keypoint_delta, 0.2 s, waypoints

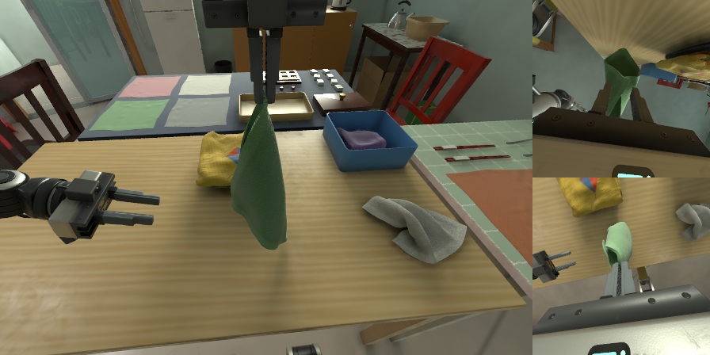R -2 117 265, 0 100 4, 100 0 8, 4. L -218 326 234, 95 31 8, -8 1 100, 34. Base. Head -6 46. Camera 1234, 0 72 70, 100 0 0

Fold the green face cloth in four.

R500500501505500499495500501 B500500500
